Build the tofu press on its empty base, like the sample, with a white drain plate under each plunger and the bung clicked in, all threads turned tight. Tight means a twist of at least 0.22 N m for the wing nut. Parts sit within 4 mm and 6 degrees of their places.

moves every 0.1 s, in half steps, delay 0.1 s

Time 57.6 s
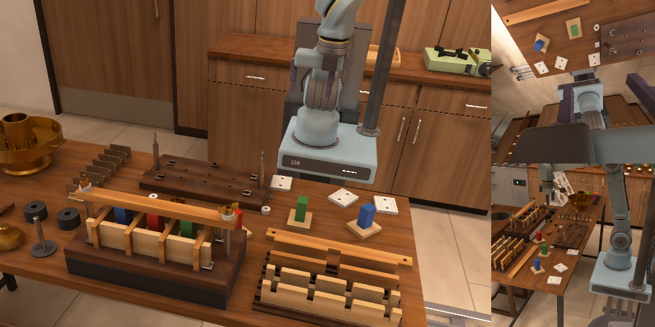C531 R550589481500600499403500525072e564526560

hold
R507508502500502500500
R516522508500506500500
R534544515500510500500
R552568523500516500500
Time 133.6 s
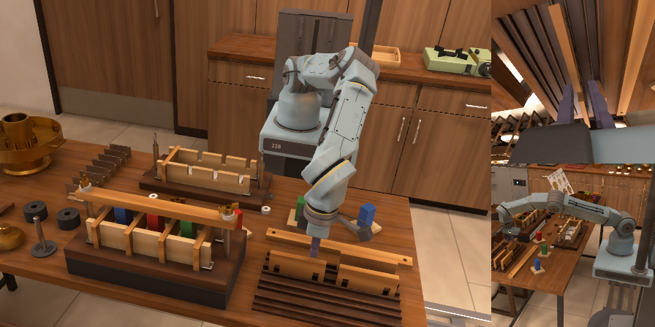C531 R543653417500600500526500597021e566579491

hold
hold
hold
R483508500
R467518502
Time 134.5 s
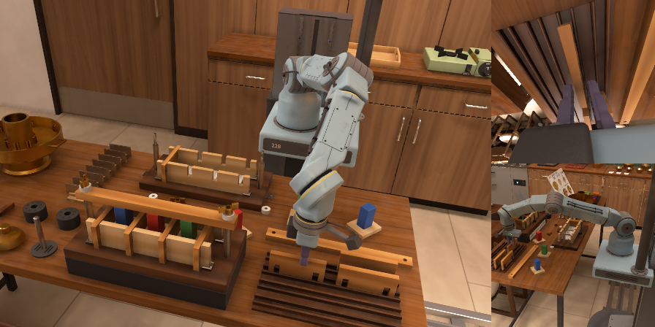C531 R538660417500600499525501597021e563583490

R501514504
R501504502
hold
R500500500500500500479
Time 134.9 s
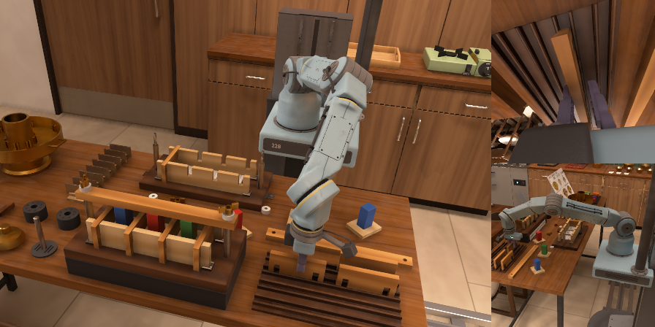C531 R537664418500600499525501597021e563584489

hold
hold
hold
hold
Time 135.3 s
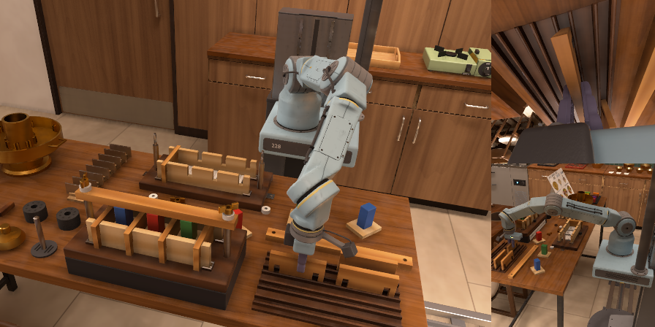C531 R537664418500600499525501597011e563584489

hold
hold
hold
R500484500
R500464500
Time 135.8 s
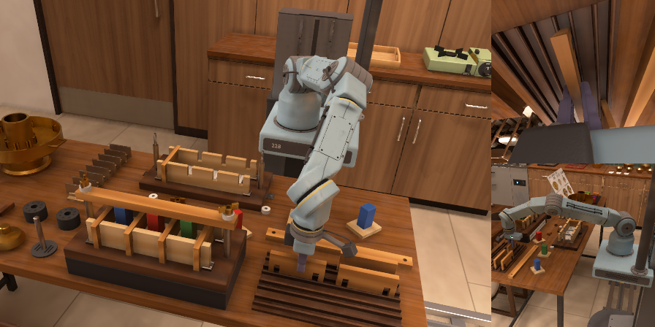C531 R537664418500600499525501597010e562584489

R496438505500498500500
R489424516500492500500
R470426543500478500500
R453440570500464500500
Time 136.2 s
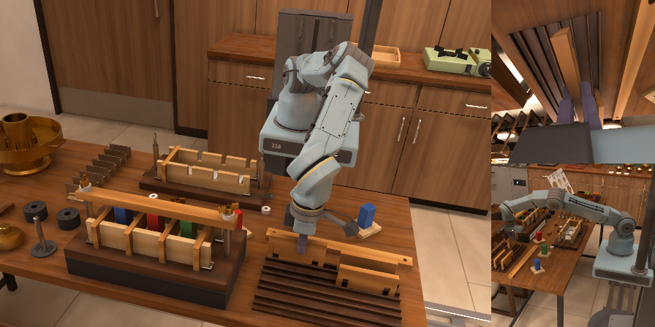C531 R535651420500600499520501598010e562576492

R439448588501456502500
R434454595503454500500e474412552
R431464602503452500500
R430476603502450499500
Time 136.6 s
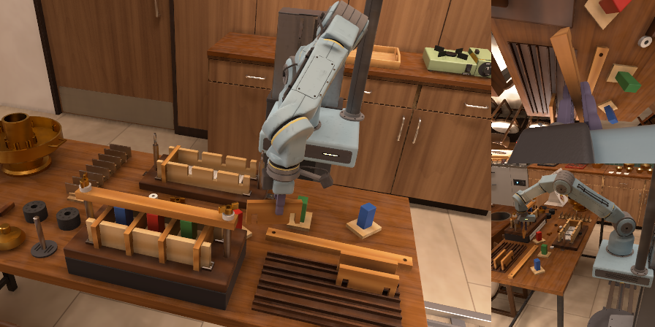C531 R522640440500600499487501599010e558556502

R430486603502450499500
R428494604501452502500
R429496606501454502500
R429498606502452499500
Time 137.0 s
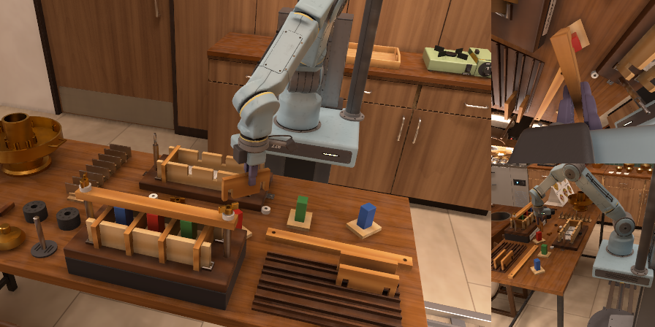C531 R507638463500600500452500588010e547541514

R428500604502452499500
R428502604500454500500
R431504604500454500500
R429506606500452500500
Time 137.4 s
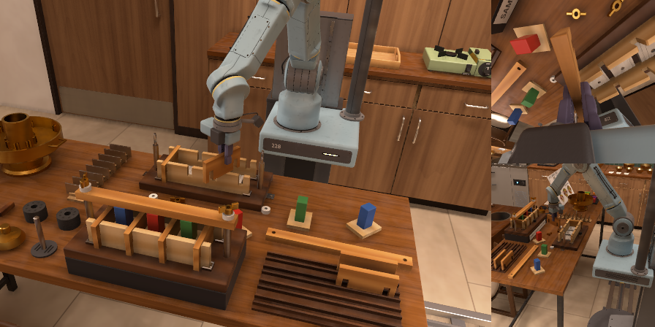C531 R492638486500600500424500565010e534532526

R430508603500452500500
R433508600500454500500
R443510588500462500500
R458512564500472500500
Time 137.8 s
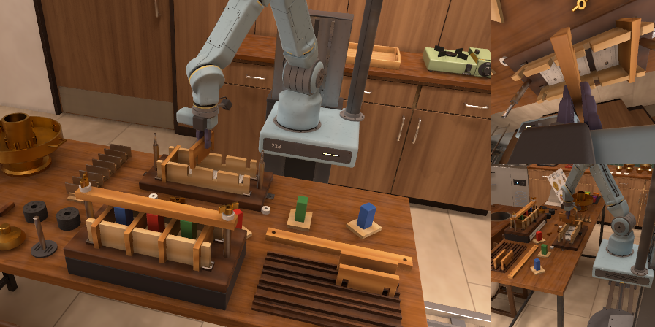C531 R477640508500600500406500535010e521528538

R475516536501482502500
R489520516
R498512504
R500504500500500500500
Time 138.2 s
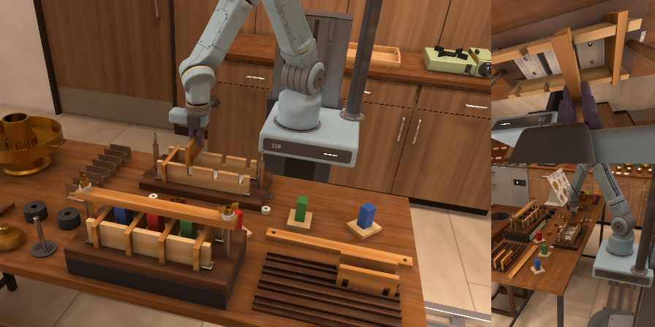C531 R472644515500600500403500525010e515529542

hold
hold
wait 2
R498502501
R500506503
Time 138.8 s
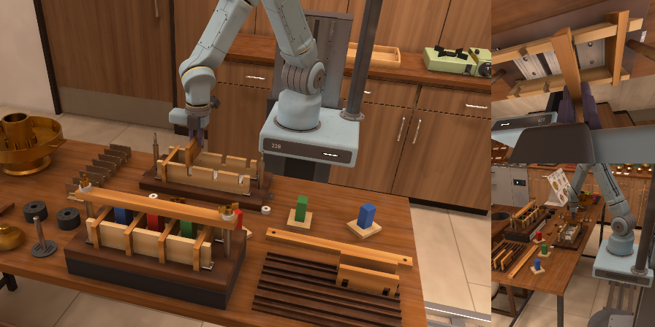C531 R472644515500600500403500525010e515529541

R501510502
R500514500
R500518500
R500524500
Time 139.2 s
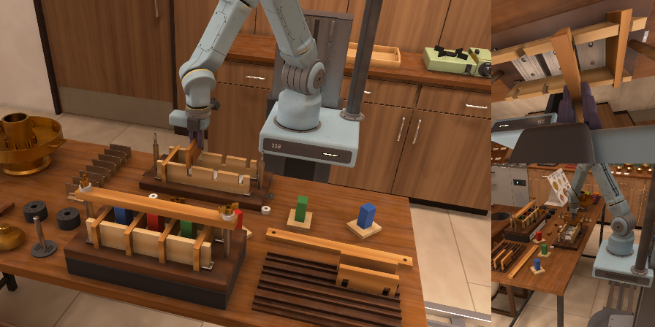C531 R472646515500600500403500525010e513530541

R500530500
R500538500
R500540500
R501540502
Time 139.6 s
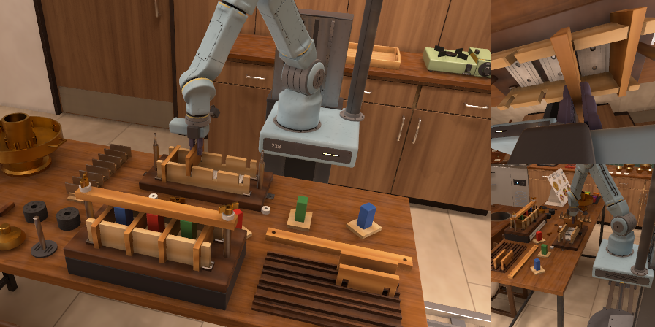C531 R472652515500600500403500525010e510534538

R501532502
R500524500
R500514500
R500510500
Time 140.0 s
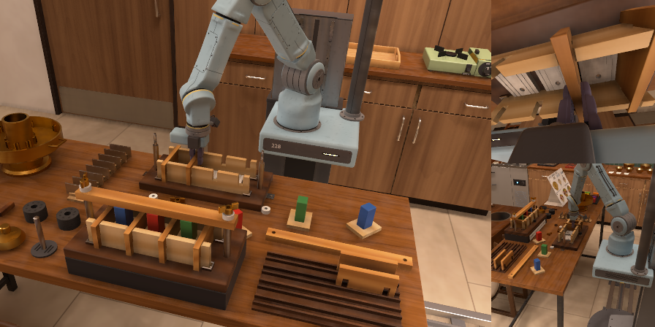C531 R472659515500600500403500525010e506538535

hold
R500502500
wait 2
R500502500502500499510
R500502500502500499507
hold
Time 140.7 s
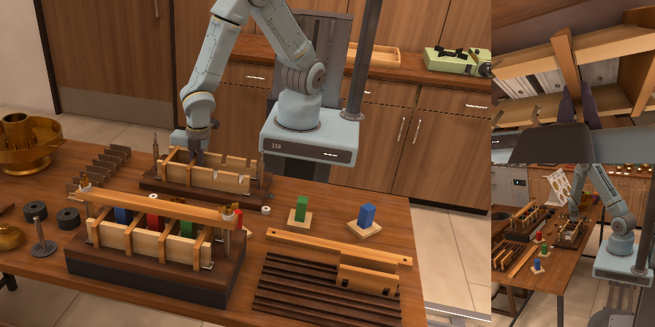C531 R472660515500600500403500525010e505538535

hold
hold
hold
hold
hold
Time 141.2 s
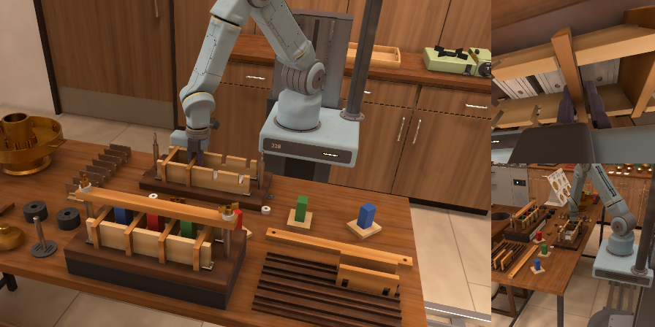C531 R472661515500600500403500525018e505539534

R500482500
R502462499
R504440499
R506430495500502500500e550462520
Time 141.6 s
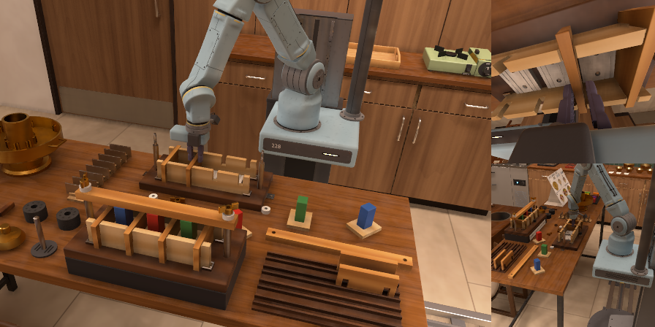C531 R473655515500600500403500525018e507536536

R525442476500510500500e556472505
R549464456500520500500e556482488
R572482436500528500500e561492472
R587488422500536500500e570498463
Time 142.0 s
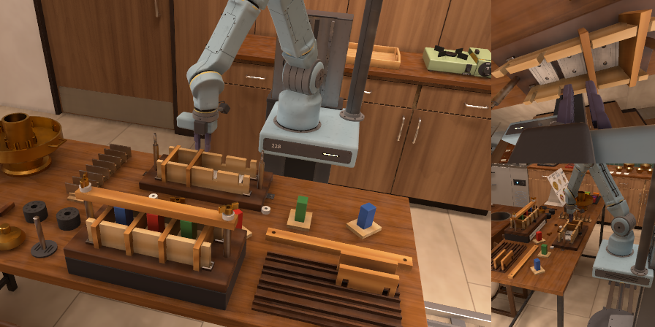C531 R480644508500600500406500535018e519530538

R595492416501538502500e574504462
R596494415500538500500e576508461
R596496415500538500500e576512461
R595498416500540500503
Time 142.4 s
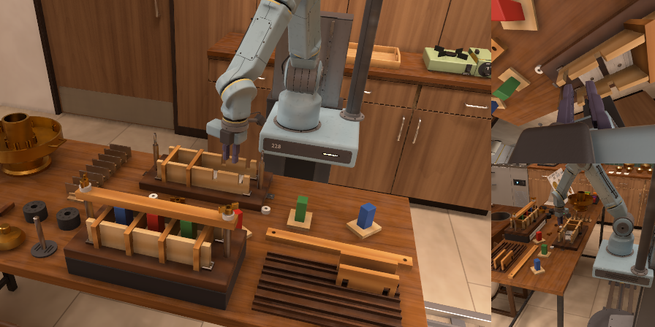C531 R500643490500600500420500560018e535530530

R598498414500540500503
R596500415500538500500
R596502418500538500500
R593502418499538498500
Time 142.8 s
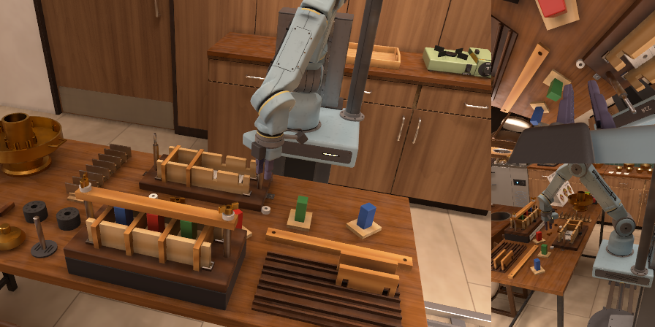C531 R521642472500600500441499581021e551534521

R595500416499538498500
R595502416500538500500
R598508417498540501500
R596514418498540501500
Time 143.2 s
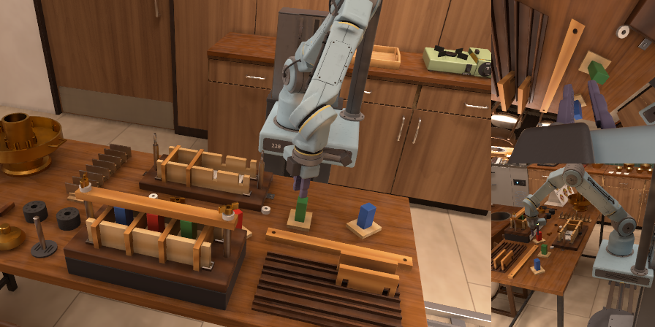C531 R542642453500600500467500594021e566543514

R593518418499538498500
R593524418499538498500
R592528419498538501500
R591530422498538501500
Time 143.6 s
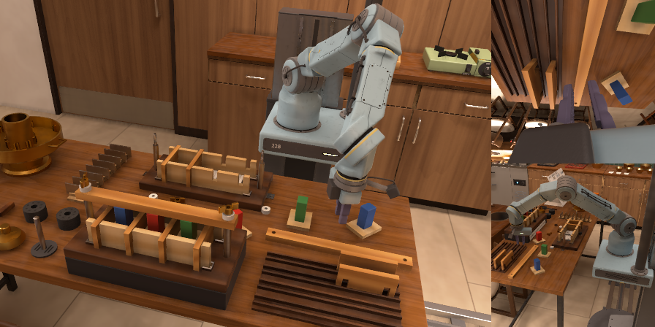C531 R563647435500600500497500600021e580557506

R583530428499534498500
R569526438499530498500
R549518456497522500500
R528512474498512501500
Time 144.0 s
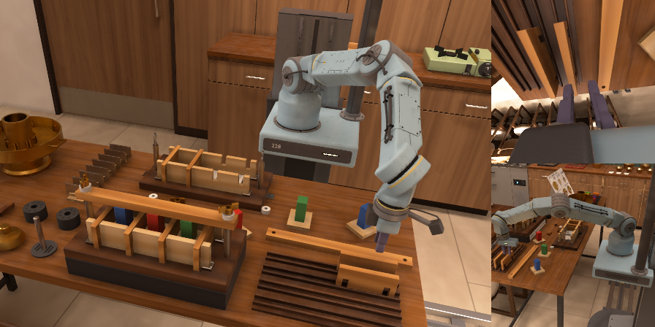C531 R580652421500600500521500598021e587576498

R510504487
R501502494499502498500
hold
hold
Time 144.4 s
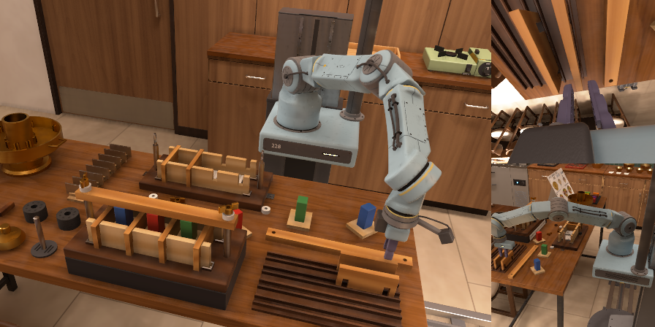C531 R582653418500600499525501597021e588581497

hold
R482506503
R466516505
R468534504
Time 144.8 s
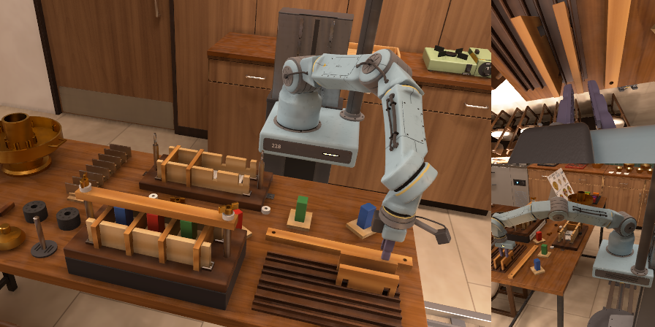C531 R580654419500600499525501597021e587580497

R480548503
R491546504
R496530505
R501514504
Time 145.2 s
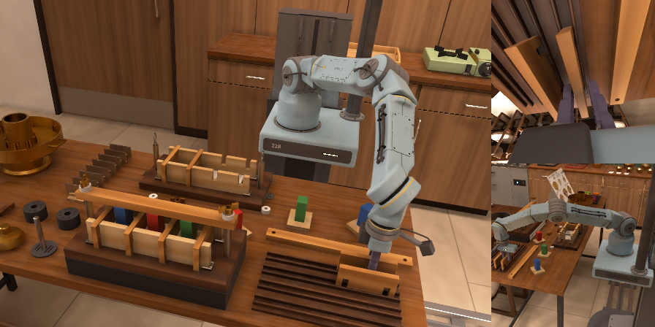C531 R576663420500600499525501597021e586583495

hold
hold
R500500500500502500479
hold
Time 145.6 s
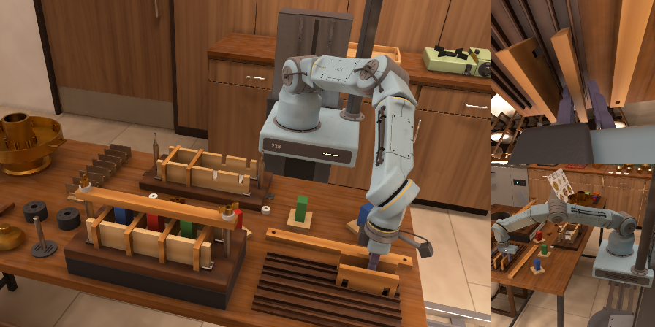C531 R576664420500600499525501597021e586584495

hold
hold
hold
hold
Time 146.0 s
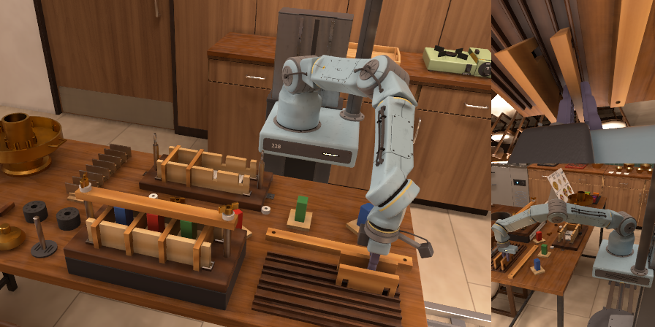C531 R576664420500600499526501597011e586584495

hold
hold
R502484499500500500500
R500464500500498500500e505484506
R494438505500496500500
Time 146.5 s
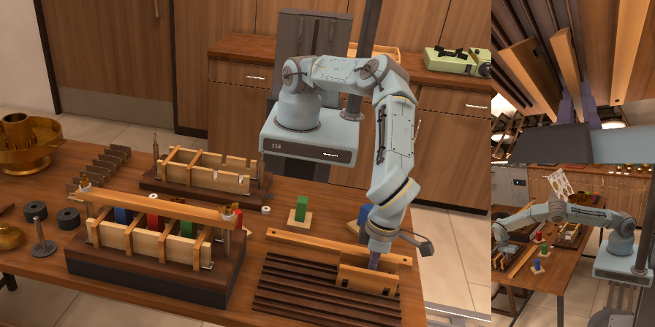C531 R576662420500600499525501597010e586583495

R485422514500492500500
R468410531500480500500
R456406548500468500500
R446402555501464502500
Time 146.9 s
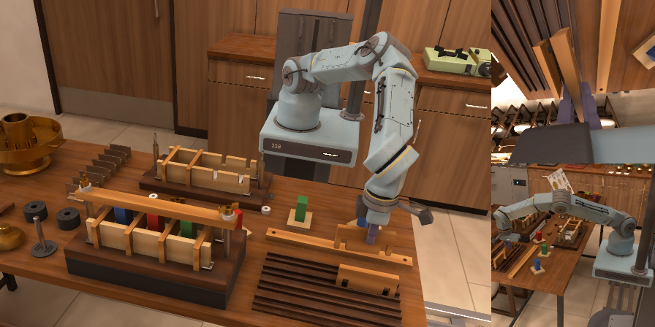C531 R571645425500600499514501599010e585571500

R443402558503462500500
R442410559503462500500
R436416565501460502500
R428430574501460502500
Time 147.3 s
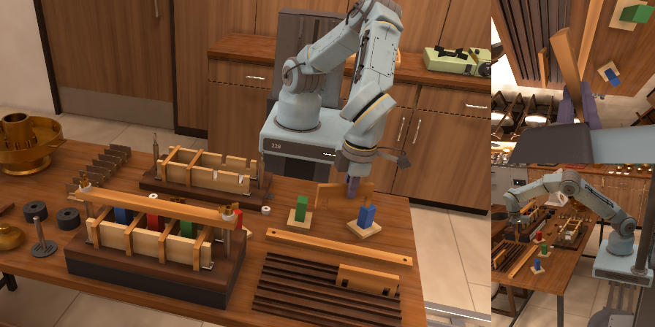C531 R559625438500600499486501599010e578550511

R423450580502460499500
R418472584502460499500
R413486588501462502500
R413496590501462502500
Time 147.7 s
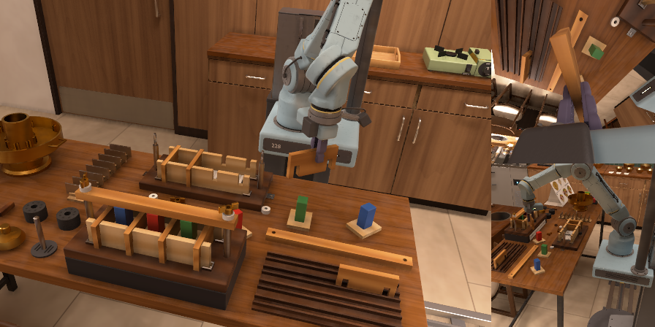C531 R542616455501600499457501590010e568534524

R413500590501462502500
R416504588500462500500
R416510588500462500500e457474542
R418522587501464502500
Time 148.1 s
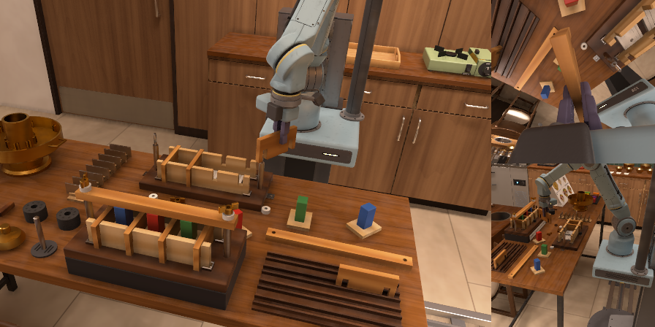C531 R524616475500600499433501574010e556524536

R418534587503462500500
R421548582500462500500
R425560576500462500500
R428566577500462500500
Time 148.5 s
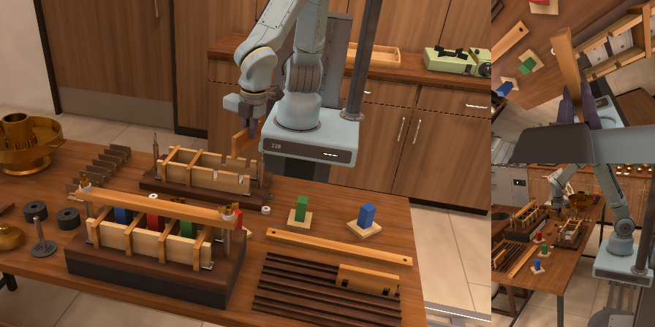C531 R507625493500600499415500552010e546522541

R431564572500464500500
R441558562500470500500
R454550549500476500500
R474538529501486502500
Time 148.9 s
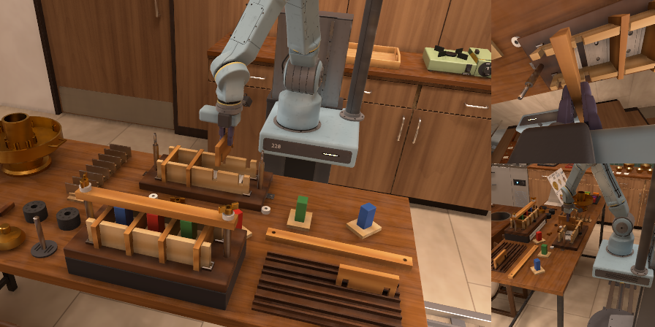C531 R493639508500600500404500529010e533524540

R488526511
R500514503498498501500
hold
hold
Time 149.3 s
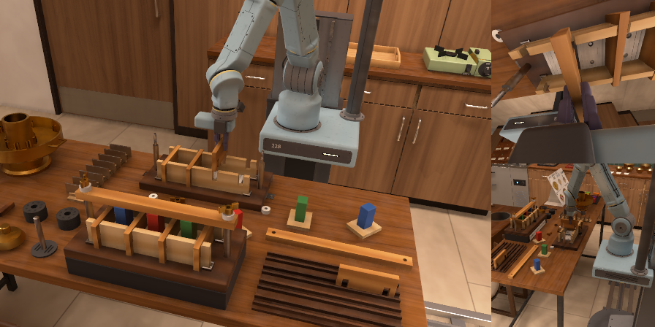C531 R490644510500600499403500525010e528526538

hold
R499500498
hold
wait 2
R500502500502502499500
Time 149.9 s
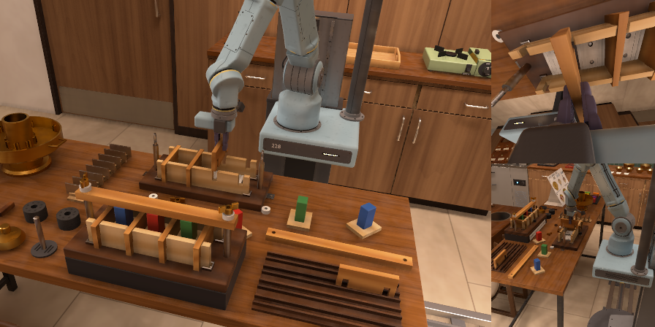C531 R490644510500600499403500525010e528526538

R501506502
R501510502
R500514503
R500520500
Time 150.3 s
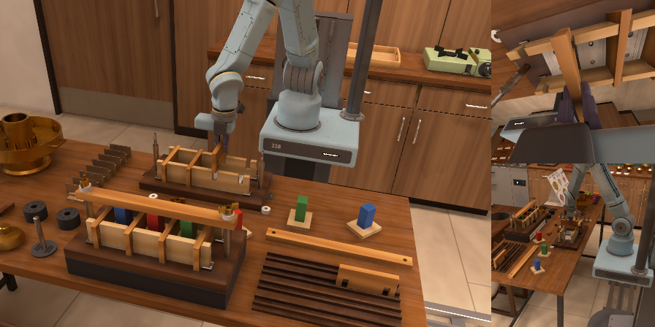C531 R490645511500600500403500525010e527527537

R500524500
R500530500
R500538500
R500540500
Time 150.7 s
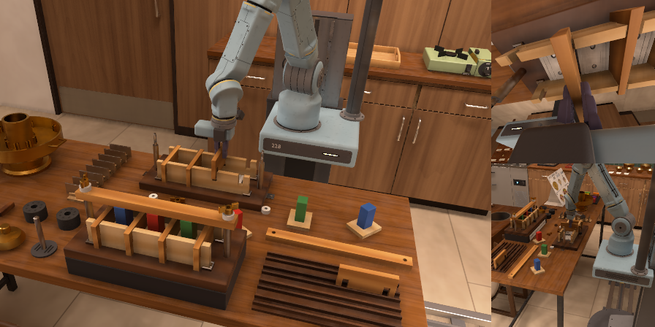C531 R490651511500600500403500525010e524530534

R500538500
R500532500
R501524502
R501516502
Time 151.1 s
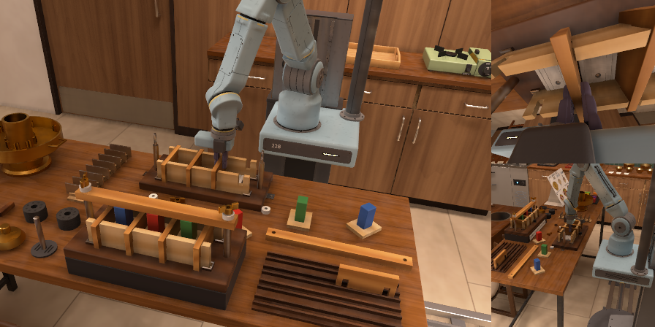C531 R490659511500600500403500525010e519535529

R500510500
hold
hold
R500502500500500500510
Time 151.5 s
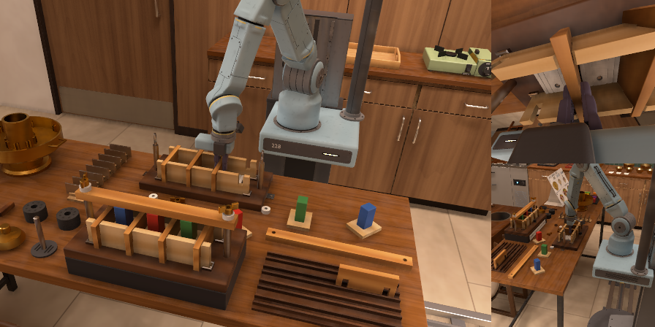C531 R490661511500600500403500525010e518536529

R500502500500500500507
hold
hold
hold
hold
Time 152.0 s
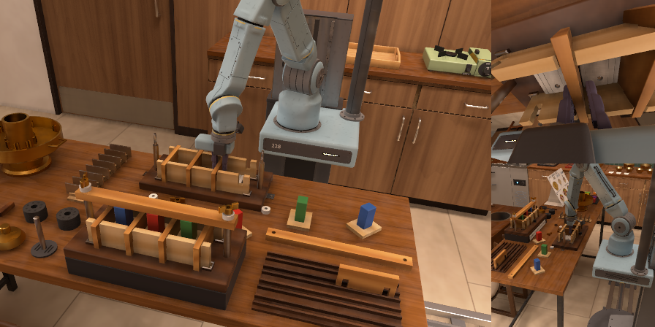C531 R490661511500600500403500525018e517536529

R500482500
R502460499
R503438498
R507428492500502500500e556464528
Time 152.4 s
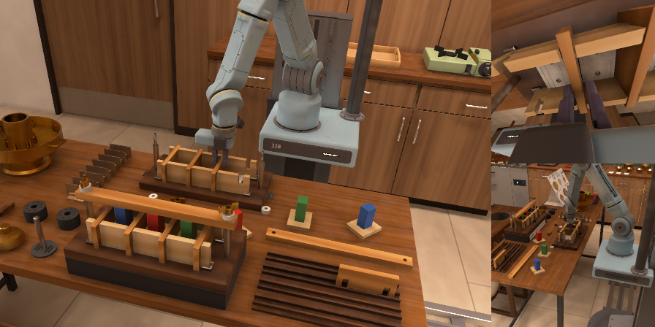C531 R491655510500600499403500525018e520533531

R524442472503512500500e562476509
R548466447503524500500e562492489
R564484422500532500500e566504471
R579488408500538500500
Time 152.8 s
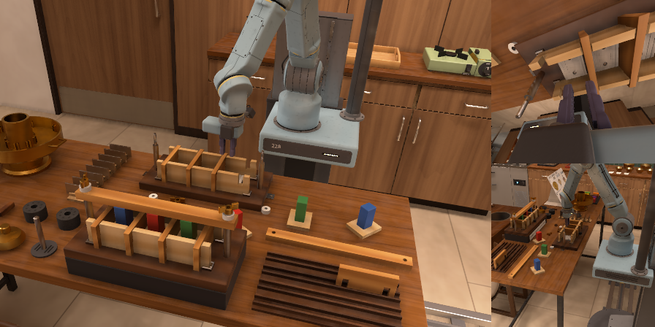C531 R497644503500600500407500537018e532528534

R587490400500542500500
R587494402500542500500
R586496401500544500500
R584500402500542500503
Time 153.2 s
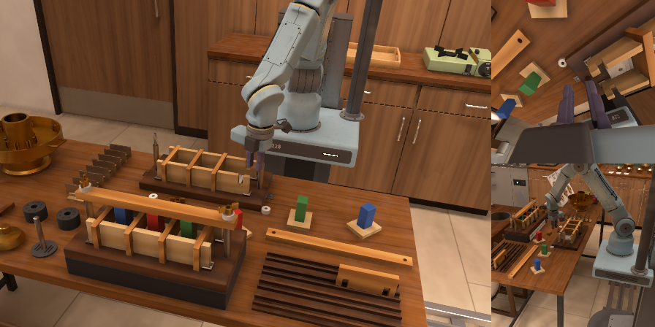C531 R516642481500600500423500564018e549532525

R586502401500542500500
R587500402500544500500
R587500402499542498500
R584502402497542500500
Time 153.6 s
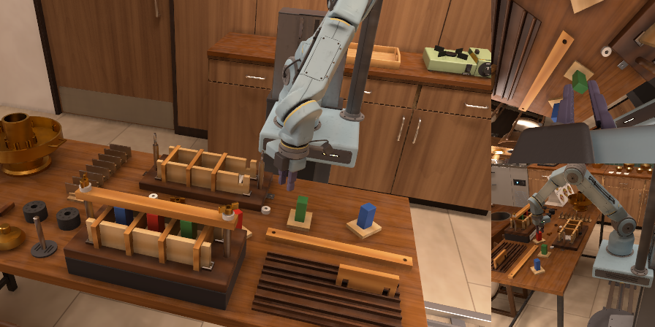C531 R534642460500600501448499585021e565541516

R584506402498542501500
R587510402500542500500
R585518404499542498500
R582524403497542500500
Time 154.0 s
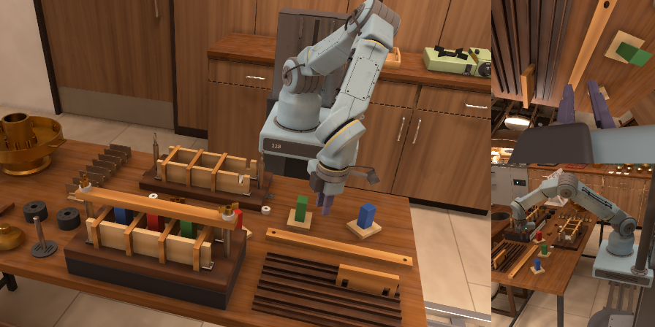C531 R553643438500600500477500597021e577554507

R577528410497540500500
R572528416499538498500
R560526427499532498500
R547522440498526501500
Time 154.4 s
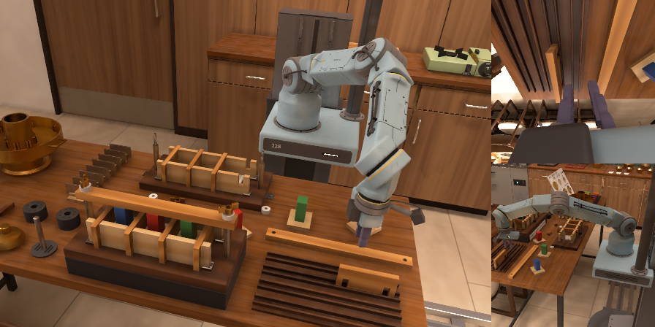C531 R570649419500600500507500600021e583574498

R540520447498524501500
R533518458499520498500
R522514469499514498500
R510506480499508498500
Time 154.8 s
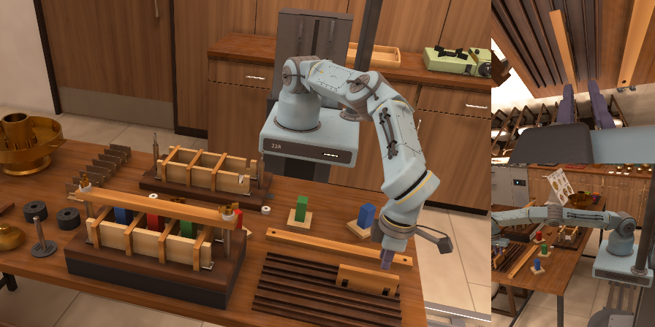C531 R579653409500600500523500597021e580592491

R503502490
hold
hold
hold
